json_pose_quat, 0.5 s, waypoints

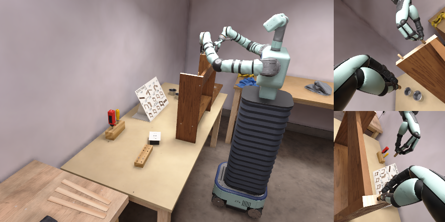R 436 -283 1292, 3 7 -100, 72 70 7, 0, tips 14 36 104, 18 47 105, 3 42 105. L 522 -147 1315, 9 -26 -96, -32 91 -27, 0, tips 13 -36 104, 18 -43 105, 3 -49 106. Base. Camera 146 1764 1787, 29 -83 -47, -94 -35 4
{"right": {"position": [0.436, -0.283, 1.292], "rotation": [0.001, -0.388, -0.921, -0.037], "gripper": 0.000, "thumb": [0.014, 0.036, 0.104], "index": [0.018, 0.047, 0.105], "middle": [0.003, 0.042, 0.105]}, "left": {"position": [0.522, -0.147, 1.315], "rotation": [0.025, -0.168, 0.976, -0.136], "gripper": 0.000, "thumb": [0.013, -0.036, 0.104], "index": [0.018, -0.043, 0.105], "middle": [0.003, -0.049, 0.106]}, "base": [0.000, 0.000, 0.000]}

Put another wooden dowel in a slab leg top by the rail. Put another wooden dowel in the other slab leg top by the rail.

{"right": {"position": [0.436, -0.284, 1.287], "thumb": [0.014, 0.042, 0.102], "index": [0.017, 0.042, 0.103], "middle": [0.003, 0.041, 0.104]}, "left": {"thumb": [0.014, -0.043, 0.101], "index": [0.017, -0.039, 0.103], "middle": [0.004, -0.044, 0.104]}}
